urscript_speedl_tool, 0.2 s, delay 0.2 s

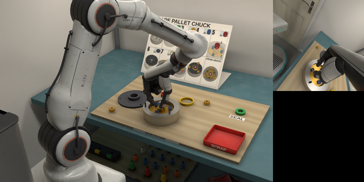R 43 682 1123, 0 100 0, -84 0 54, 7, tips 22 46 176, 22 87 178, 9 62 105, -14 57 94, -30 55 85. Base. Camera 776, -3 49 87, 100 6 0

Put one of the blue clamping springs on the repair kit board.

speedl(in_tool([-0.001, -0.001, 0.005, 0.00, 0.00, 0.00]), a=5)
rq_move(239)
set_thumb([0.000, 0.000, 0.000])
set_index([0.000, 0.000, 0.000])
set_middle([0.000, 0.000, 0.000])
set_ring([0.000, 0.000, 0.000])
set_little([0.000, 0.000, 0.000])
set_base([0.000, 0.000, 0.00])
